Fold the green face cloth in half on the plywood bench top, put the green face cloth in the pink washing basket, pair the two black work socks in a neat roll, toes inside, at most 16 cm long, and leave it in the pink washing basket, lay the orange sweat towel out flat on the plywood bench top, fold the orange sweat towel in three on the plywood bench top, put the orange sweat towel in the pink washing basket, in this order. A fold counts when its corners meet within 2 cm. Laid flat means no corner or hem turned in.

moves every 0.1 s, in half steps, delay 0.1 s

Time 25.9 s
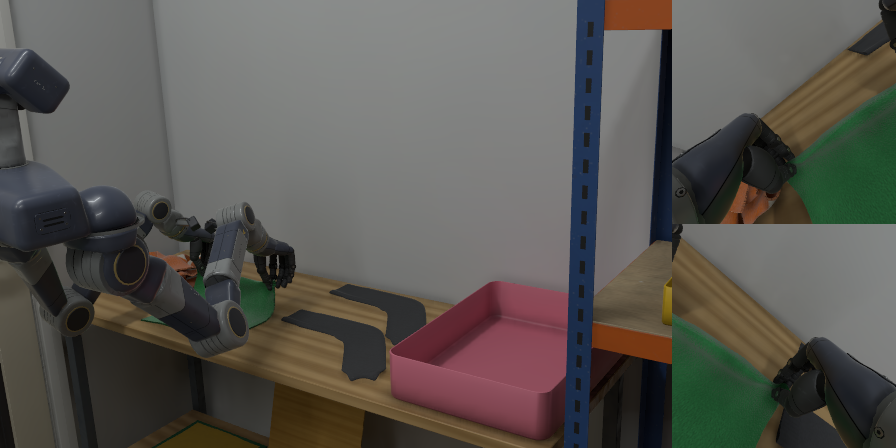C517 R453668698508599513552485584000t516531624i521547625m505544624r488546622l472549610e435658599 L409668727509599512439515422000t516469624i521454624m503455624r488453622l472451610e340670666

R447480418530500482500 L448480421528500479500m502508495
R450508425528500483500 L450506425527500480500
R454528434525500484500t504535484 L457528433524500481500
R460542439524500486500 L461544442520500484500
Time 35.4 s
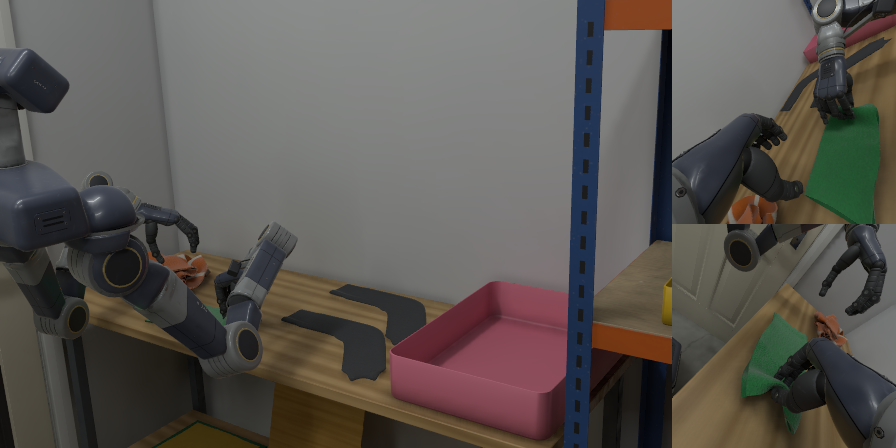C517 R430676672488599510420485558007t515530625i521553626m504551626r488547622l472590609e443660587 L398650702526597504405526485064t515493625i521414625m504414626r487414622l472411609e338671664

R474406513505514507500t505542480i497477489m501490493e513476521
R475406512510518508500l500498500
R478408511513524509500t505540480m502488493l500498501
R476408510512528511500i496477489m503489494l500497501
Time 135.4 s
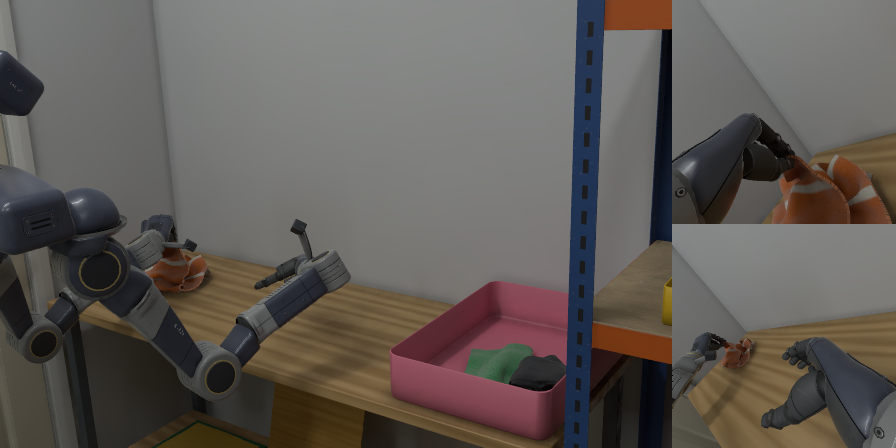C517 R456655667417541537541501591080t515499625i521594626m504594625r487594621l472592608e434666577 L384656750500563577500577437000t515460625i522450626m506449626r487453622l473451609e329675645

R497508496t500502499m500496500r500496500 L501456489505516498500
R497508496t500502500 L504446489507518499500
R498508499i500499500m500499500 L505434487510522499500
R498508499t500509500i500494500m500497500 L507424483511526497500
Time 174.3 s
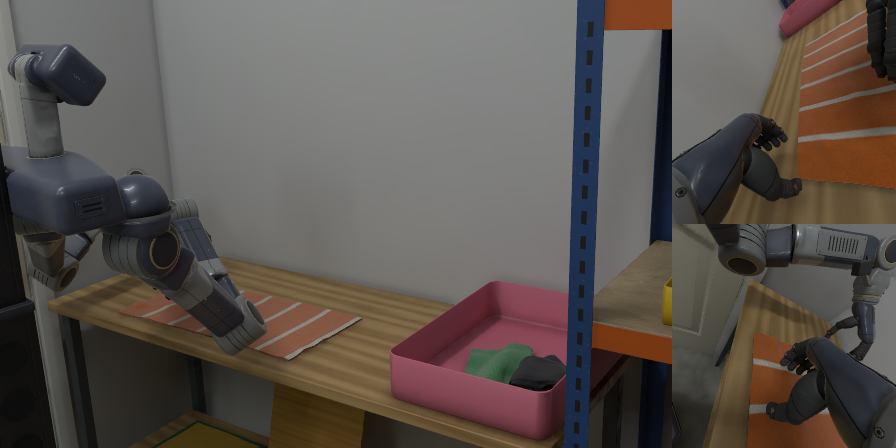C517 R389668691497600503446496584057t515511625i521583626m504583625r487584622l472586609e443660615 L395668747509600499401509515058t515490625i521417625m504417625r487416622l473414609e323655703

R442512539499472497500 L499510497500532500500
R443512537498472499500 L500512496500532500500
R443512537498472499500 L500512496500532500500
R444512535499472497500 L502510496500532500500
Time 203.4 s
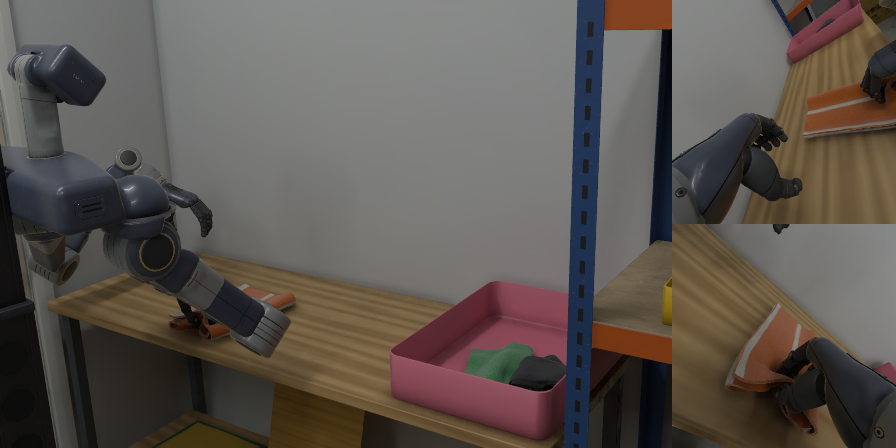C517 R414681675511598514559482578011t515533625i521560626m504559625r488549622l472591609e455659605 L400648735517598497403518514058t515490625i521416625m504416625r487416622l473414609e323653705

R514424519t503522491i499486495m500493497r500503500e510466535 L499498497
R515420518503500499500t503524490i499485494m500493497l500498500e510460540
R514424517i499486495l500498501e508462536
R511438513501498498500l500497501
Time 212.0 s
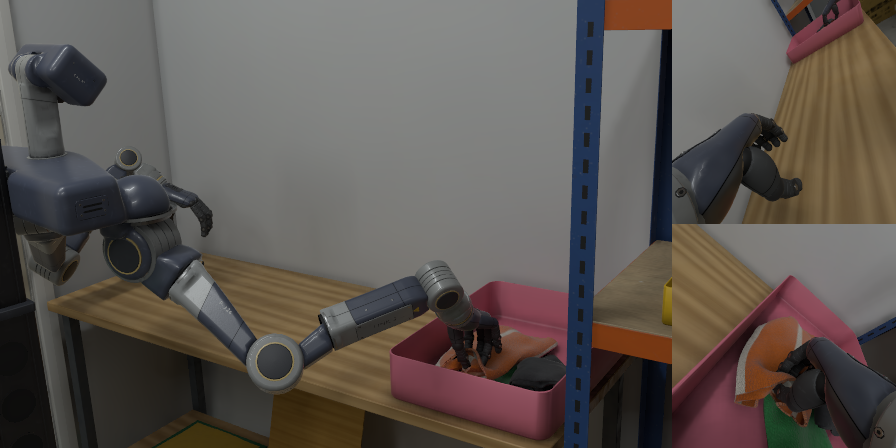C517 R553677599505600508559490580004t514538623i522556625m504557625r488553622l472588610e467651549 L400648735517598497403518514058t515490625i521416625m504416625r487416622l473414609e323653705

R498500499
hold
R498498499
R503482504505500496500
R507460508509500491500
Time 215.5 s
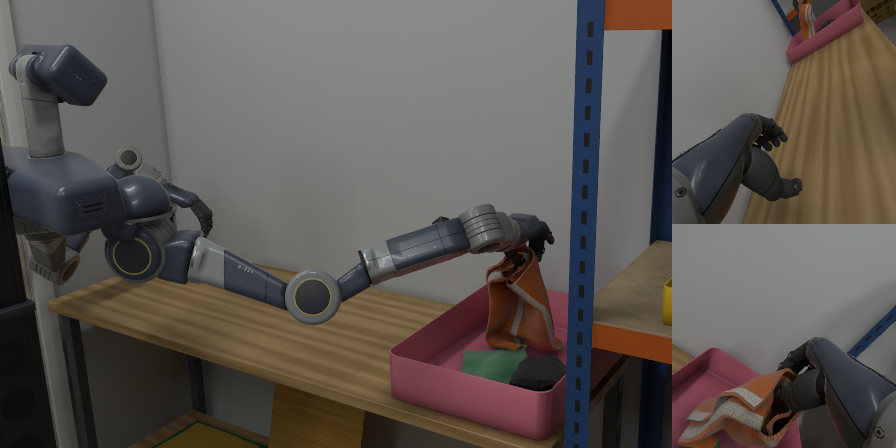C517 R582633617531585543549447569003t514539623i522557626m504558626r488552622l472588610e483628564 L400648735517598497403518514058t515490625i521416625m504416625r487416622l473414609e323653705

R476456498493502505500
R469454494489500508500
R464450487485500510500
R457452479484500512500
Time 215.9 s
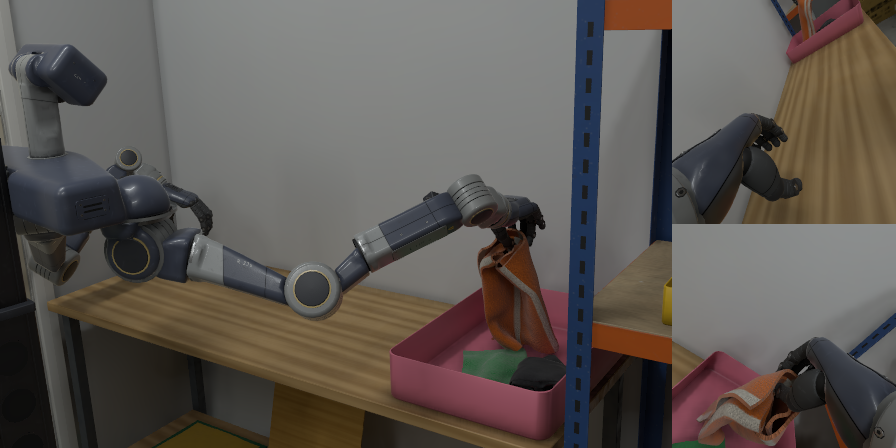C517 R577624616527589536552455572003t514539623i522557625m504558626r488552622l472588610e484625561 L400648735517598497403518514058t515490625i521416625m504416625r487416622l473414609e323653705

R451458473484500512500
R449468465482500513500
R446474457481500514500
R446482449480498516500
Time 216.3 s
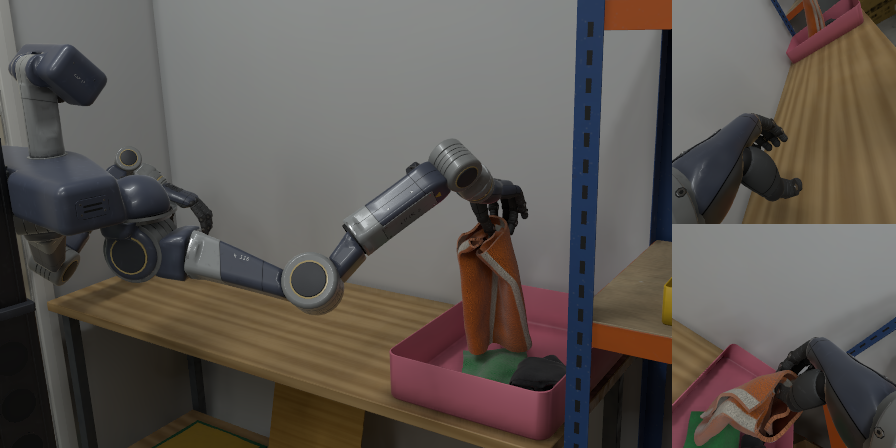C517 R566616609519595524556469577004t514539623i522557625m504558625r488552622l472588610e484619555 L400648735517598497403518514058t515490625i521416625m504416625r487416622l473414609e323653705

R447488448480498516500
R448492449481500514500e493478467
R453494449482500513500
R460496453485500510500
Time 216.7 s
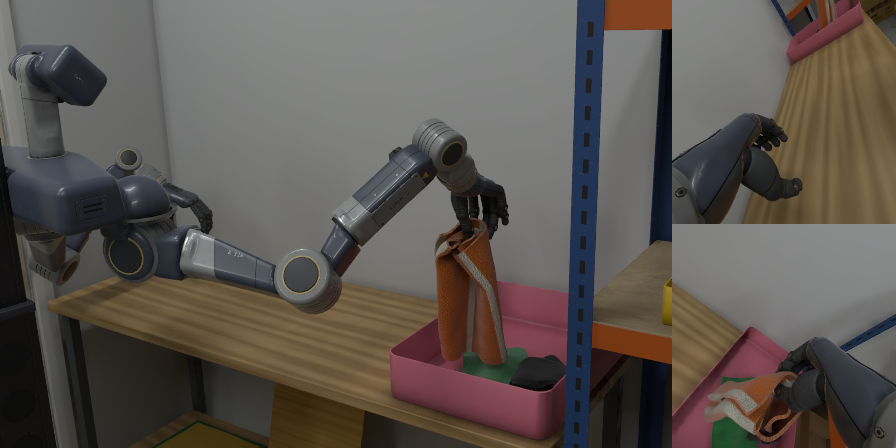C517 R554615598508599510559487580004t514538623i522556625m504557625r488552622l472588610e483616548 L400648735517598497403518514058t515490625i521416625m504416625r487416622l473414609e323653705

R467498461488500509500t503521491
R473500469491498509500
R479498477493498505500
R484498484495500504500
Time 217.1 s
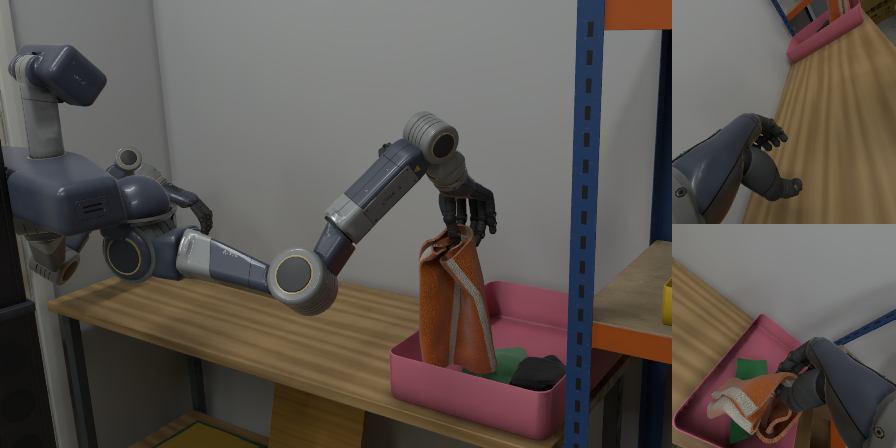C517 R548615589502600502559497581004t514538623i522556625m504557625r488552622l472588610e481614544 L400648735517598497403518514058t515490625i521416625m504416625r487416622l473414609e323653705

R490498490
R494498494499500502500
hold
hold
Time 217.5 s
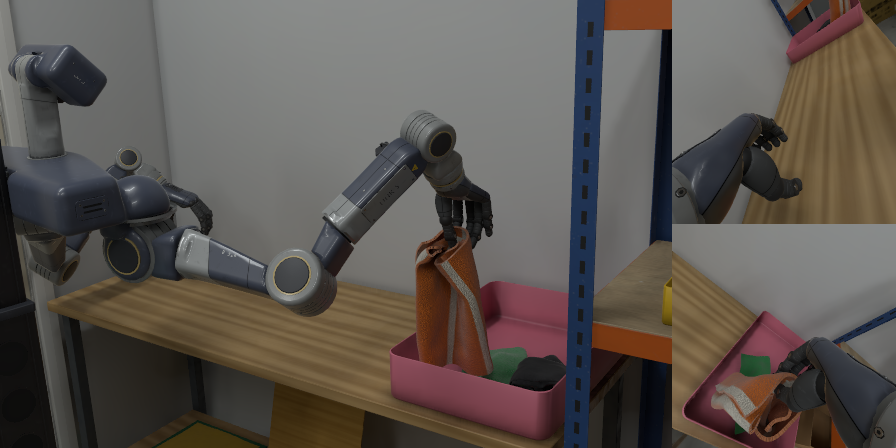C517 R546615587500600500559500581004t514538623i522556625m504557625r488552622l472588610e480614542 L400648735517598497403518514058t515490625i521416625m504416625r487416622l473414609e323653705

hold
hold
hold
hold
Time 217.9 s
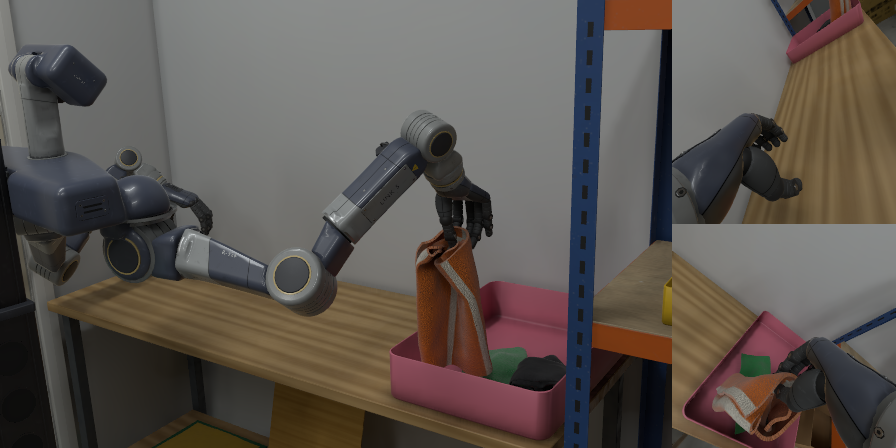C517 R546615587500600500559500581004t514538623i522556625m504557625r488552622l472588610e480614542 L400648735517598497403518514058t515490625i521416625m504416625r487416622l473414609e323653705

hold
hold
hold
hold
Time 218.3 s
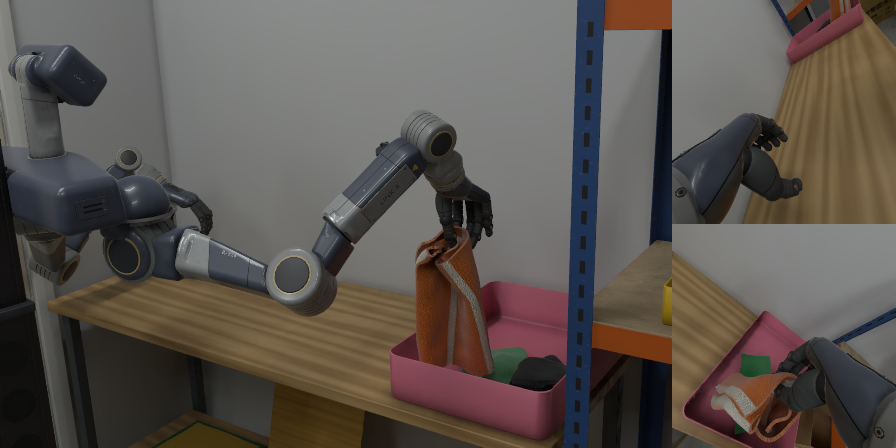C517 R546615587500600500559500581004t514538623i522556625m504557625r488552622l472588610e480614542 L400648735517598497403518514058t515490625i521416625m504416625r487416622l473414609e323653705

R497500496498500499500
R502512485495500502500
R508528477493500505500
R517536489495502504500
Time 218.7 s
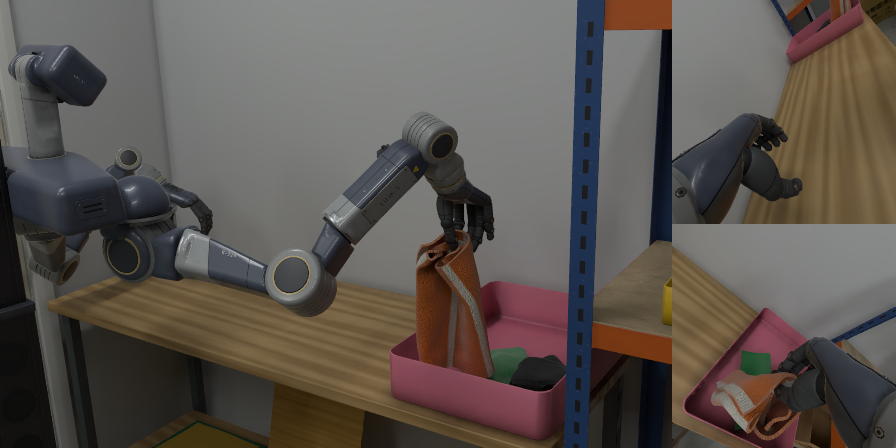C517 R547617585499600497559503581004t514538623i522556625m504557625r488552622l472588610e480614542 L400648735517598497403518514058t515490625i521416625m504416625r487416622l473414609e323653705

R529538509497504501500
R538534535501506498500
R542528557507508495500
R542530569507508495500
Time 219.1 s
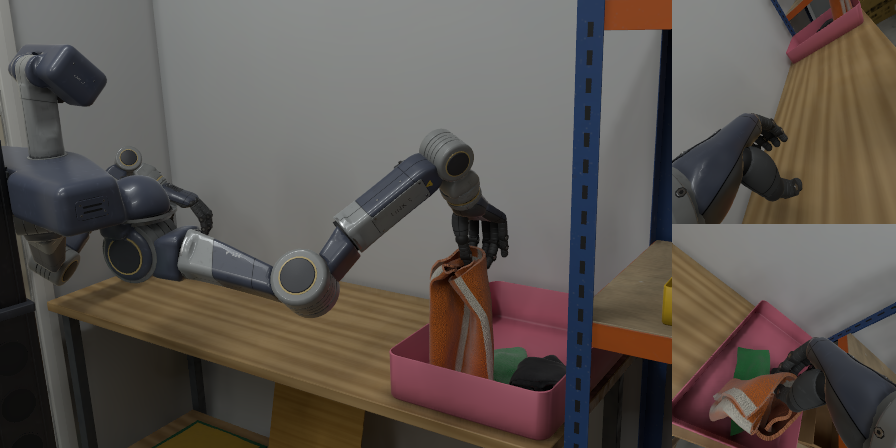C517 R554625589498600497561503579004t514538623i522556625m504557625r488552622l472588610e482615546 L400648735517598497403518514058t515490625i521416625m504416625r487416622l473414609e323653705

R543534572506508494500e515500543
R543538572503508495500e512500548
R541542571505508496500e510508556
R539550570506508494500e506514551
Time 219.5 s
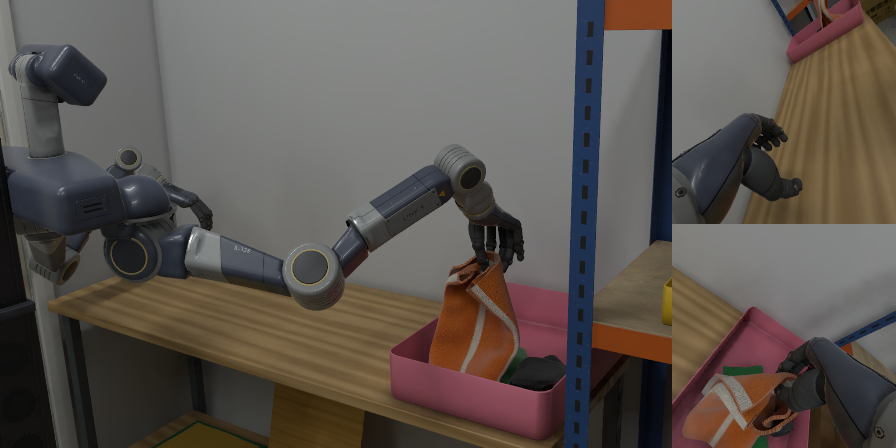C517 R564633605501600501566498575004t514538623i522556625m504557625r488552622l472588610e485616555 L400648735517598497403518514058t515490625i521416625m504416625r487416622l473414609e323653705

R537556566507508492500
R533560560507508492500
R531564556506508494500
R528566552506506494500
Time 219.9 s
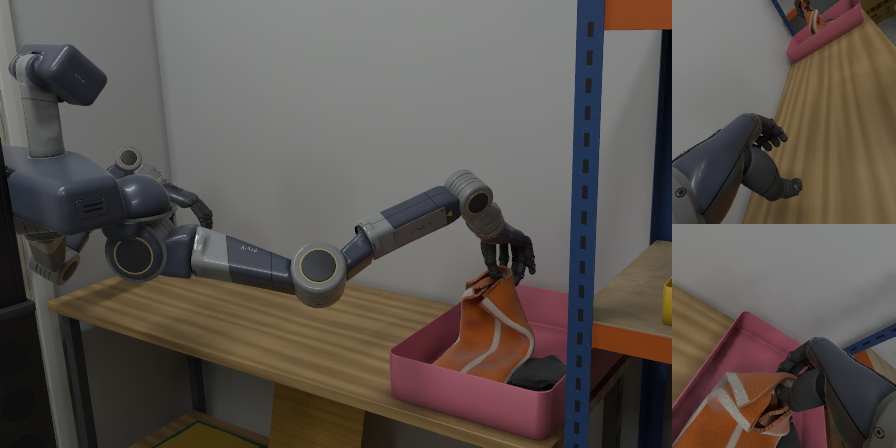C517 R573646619505600505570493571004t514538623i522556625m504557625r488553622l472588610e486620566 L400648735517598497403518514058t515490625i521416625m504416625r487416622l473414609e323653705

R525566546506506494500
R522568539504506493500
R519566536505504491500
R515562531507504492500
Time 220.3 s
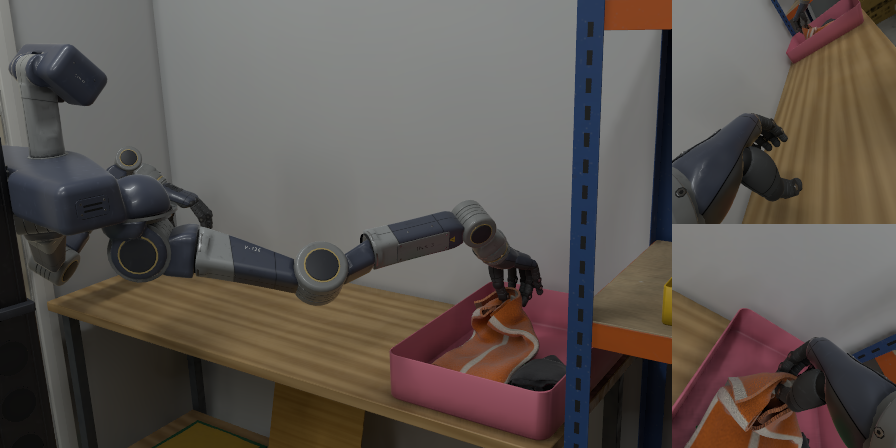C517 R579661629509599508572488568004t514538623i522556625m504558625r488553622l472588610e485622576 L400648735517598497403518514058t515490625i521416625m504416625r487416622l473414609e323653705

R512558525507504492500
R510554519507502492500
R507544516506502494500
R502524508
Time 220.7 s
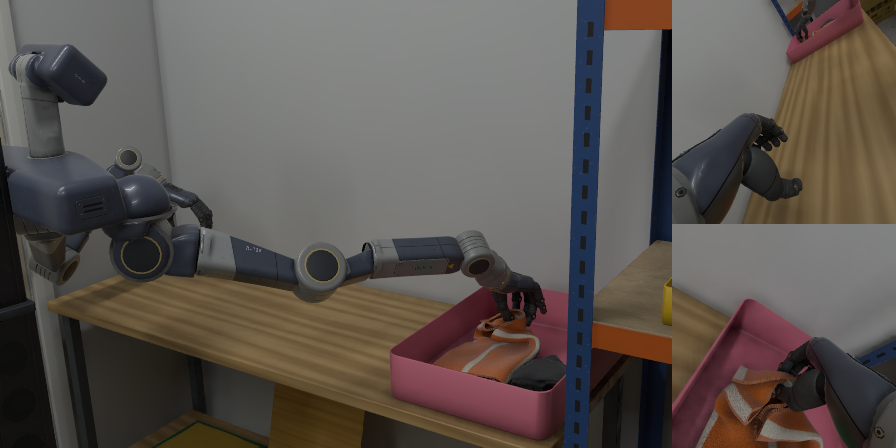C517 R582674635514598512573481566003t513538623i522556625m504558625r488553622l472588610e484625584 L400648735517598497403518514058t515490625i521416625m504416625r487416622l473414609e323653705

R497506501501500498500
hold
hold
hold
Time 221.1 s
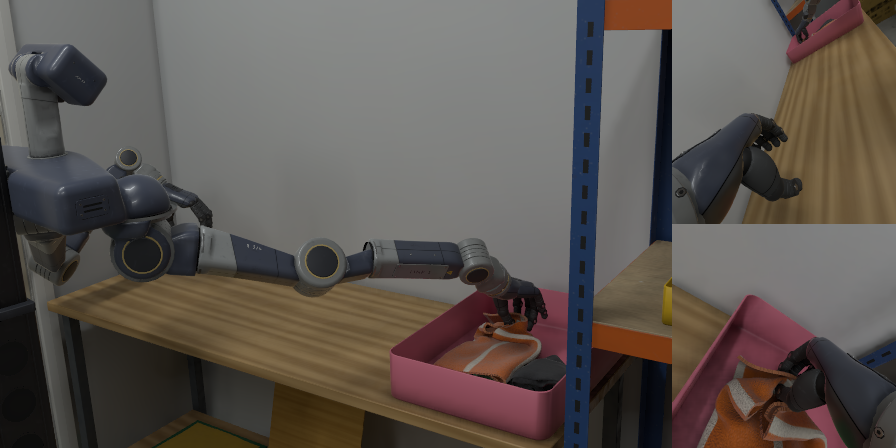C517 R583676636515598513573480566003t513538623i522556625m504558625r488553622l472588610e484623587 L400648735517598497403518514058t515490625i521416625m504416625r487416622l473414609e323653705

R496498500
hold
R496498500504502497500t504518493i498490496m501495498r500501500
R498498499506504494500t502503498i499501499m500504499r499510500l500498500
R498500499507504492500t502486501i499514500m500513500r499516501l501491500
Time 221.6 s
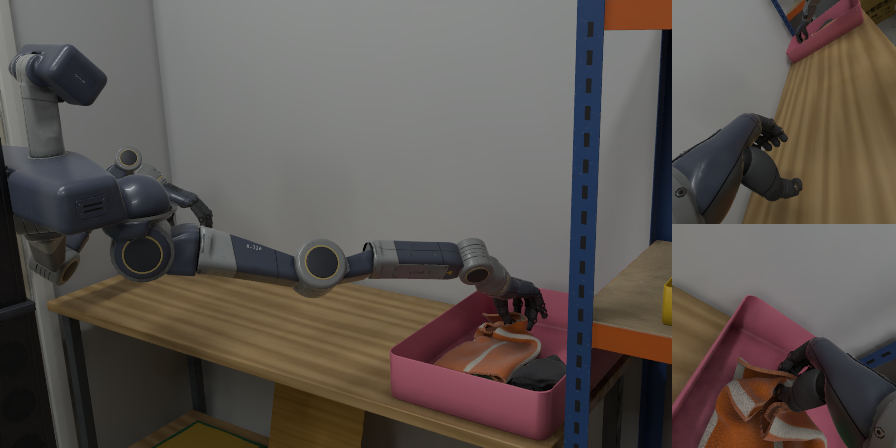C517 R583676636516598514573479565004t513538623i522556625m504558625r488553622l472588610e484625586 L400648735517598497403518514058t515490625i521416625m504416625r487416622l473414609e323653705

R500498504508504493500t502480501i500518500m500513499r499517500l501490500
R503500506508504493500t502478502i499518500m500515500
R507498508507506492500t500487501i500509500m500508500r501505499l500498499
R504500509507506492500t500495500i500502500r501505499
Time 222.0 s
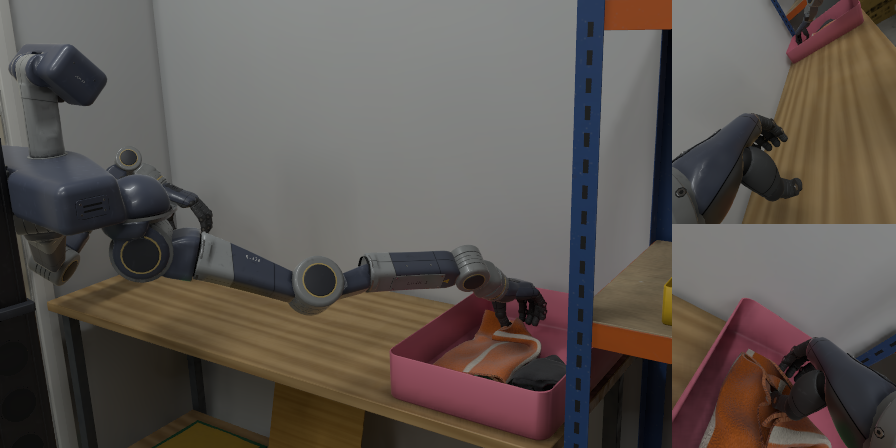C517 R584676637522596519574471561036t515522624i521574625m504572625r487570623l473578610e483630583 L400648735517598497403518514058t515490625i521416625m504416625r487416622l473414609e323653705

R506498510508506490500r501504499
R508498511508504490500t500501500
R508498511505504491500m500499500
R508498511505506491500
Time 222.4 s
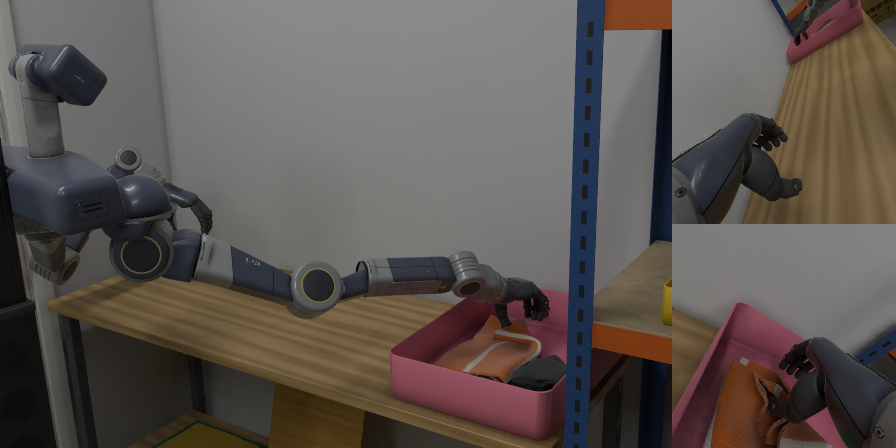C517 R586676640529593522574464557044t515517624i521576625m504576625r488575621l473578609e482633584 L400648735517598497403518514058t515490625i521416625m504416625r487416622l473414609e323653705

R505498512507506492500t499501500
R505498512507504492500t500501500
R506496510508504490500
R505496507506506489500
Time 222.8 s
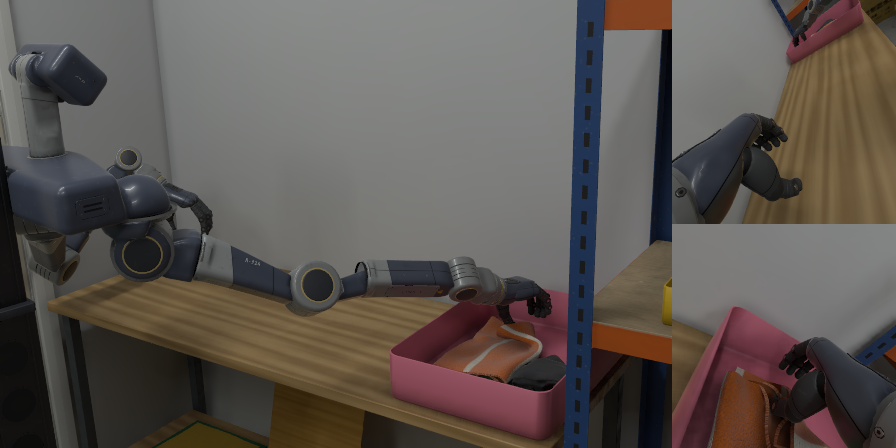C517 R589676643535590525574457552042t515518624i521576625m504575625r488576621l473578609e481633587 L400648735517598497403518514058t515490625i521416625m504416625r487416622l473414609e323653705

R502496505505506491500
R501494503507506492500
R500494500507506492500
R496484498503504495500
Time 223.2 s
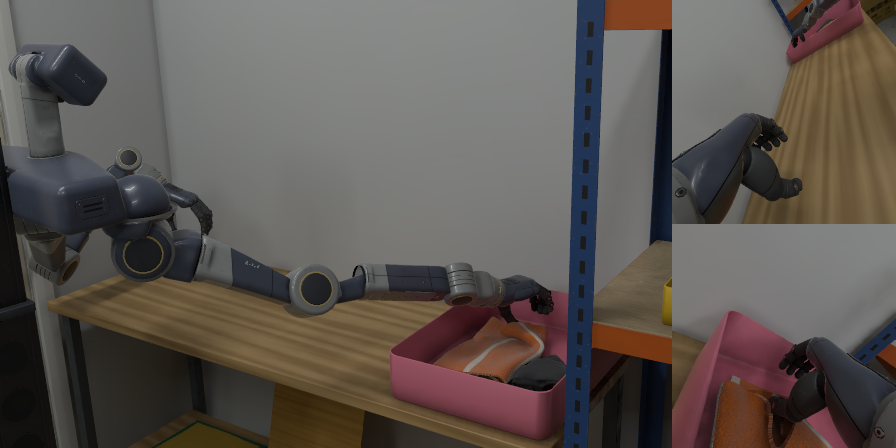C517 R591675645542587527573450547042t515518624i521576625m504575625r488576621l473578609e480635588 L400648735517598497403518514058t515490625i521416625m504416625r487416622l473414609e323653705

R495464497e505502475
R495442497498500504500e511486472
R493428496496500507500e514476478
R494428494496500507500
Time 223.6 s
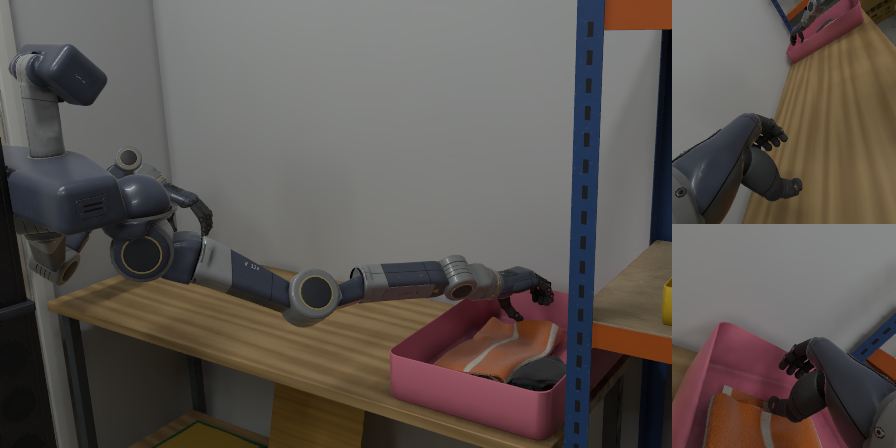C517 R591669644544586527573449545042t515518624i521576625m504575625r488576621l473578609e480636583 L400648735517598497403518514058t515490625i521416625m504416625r487416622l473414609e323653705

R496442495497500505500
R496462498
hold
hold
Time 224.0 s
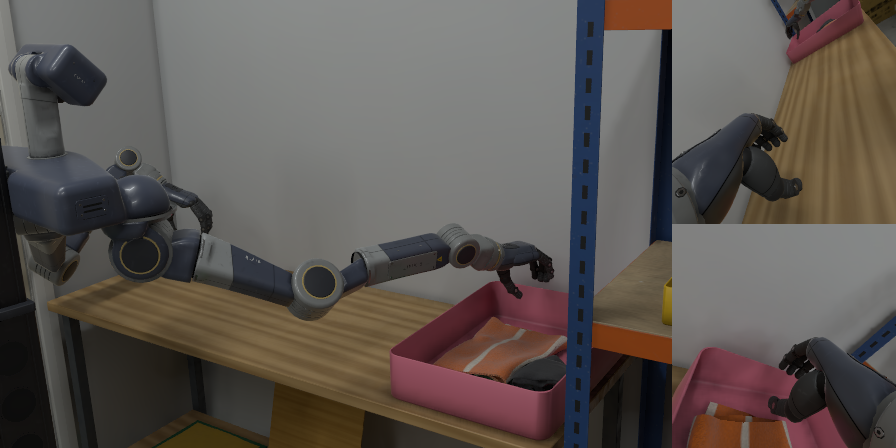C517 R590657644540588525575452547042t515518624i521576625m504575625r488576621l473578609e483631581 L400648735517598497403518514058t515490625i521416625m504416625r487416622l473414609e323653705

hold
L517498486500498500500
L538498473500496500500
L559498459500494500500
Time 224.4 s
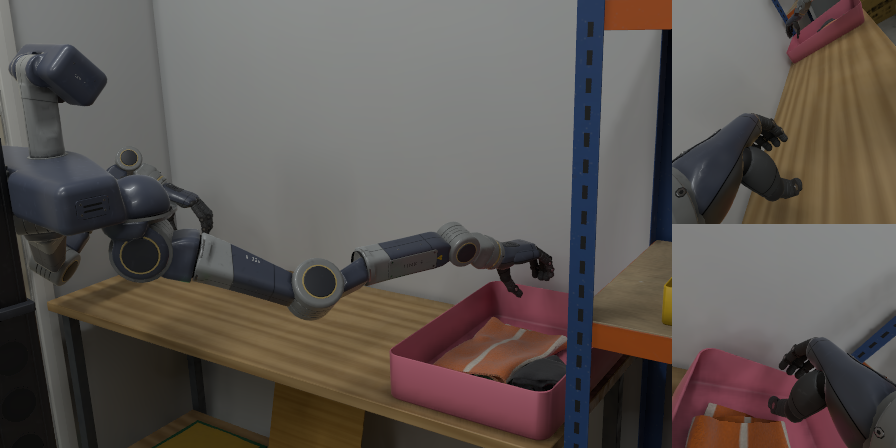C517 R590656644540588525575452547042t515518624i521576625m504575625r488576621l473578609e483631581 L401648734517598497402518513058t515490625i521416625m504416625r487416622l473414609e324653705

L574496449502492501500
L581496444503492499500e538498510
L581496444501492498500e540494511
L577496447501492498500
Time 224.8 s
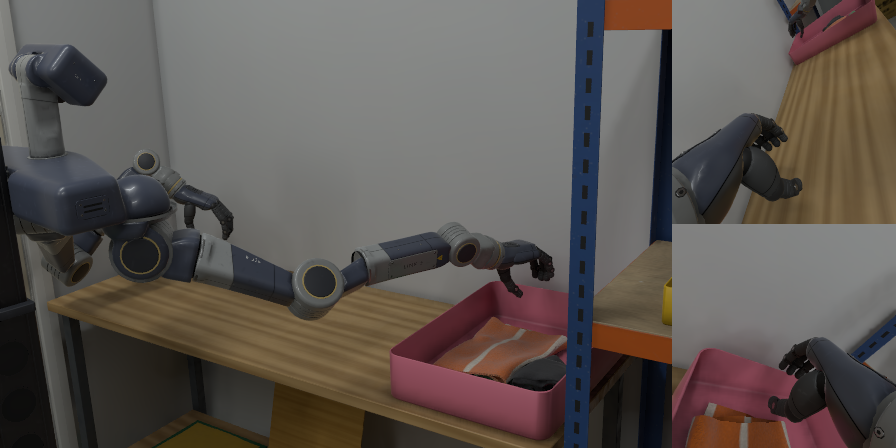C517 R590657644540588525575452546042t515518624i521576625m504575625r488576621l473578609e483631581 L417648724517599499402517508058t515490625i521416625m504416625r487416622l473414609e331653706

L571496450501492498500
L553496461501494498500
L535498474500496500500
L517498486
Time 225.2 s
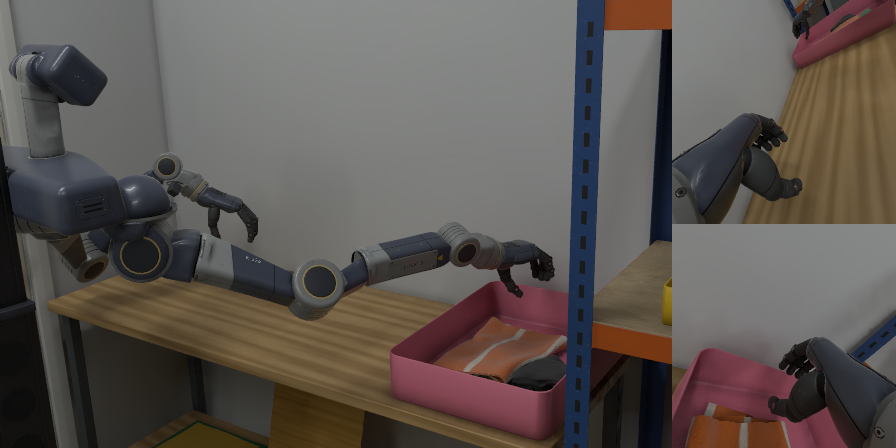C517 R590657644540588525575452546042t515518624i521576625m504575625r488576621l473578609e483631581 L432647714517599500402517503058t515490625i521416625m504416625r487416622l473414609e340652708

hold
hold
hold
hold
